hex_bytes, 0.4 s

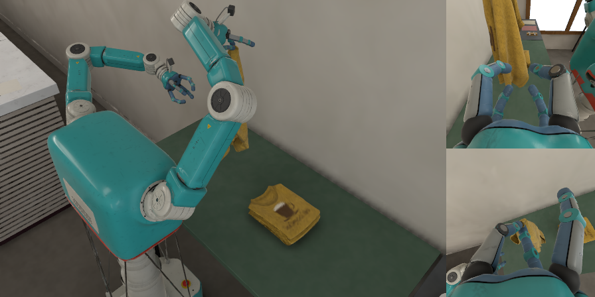R 22 542 1091, 58 64 51, -16 70 -69, 0, tips 0 -5 124, 75 0 122, 0 3 127, -75 0 122. L -142 793 1194, 69 25 -68, -37 -68 -63, 44, tips 0 29 123, 28 0 123, 0 -28 123, -28 0 123. Base. Camera 1929, -1 67 74, 100 1 0

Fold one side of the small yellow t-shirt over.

8F58078F87BB8C38B3FFF80080080080080080080080080080080080079083FA338618A87DAA4D800800800800800800800800800800800800800800800
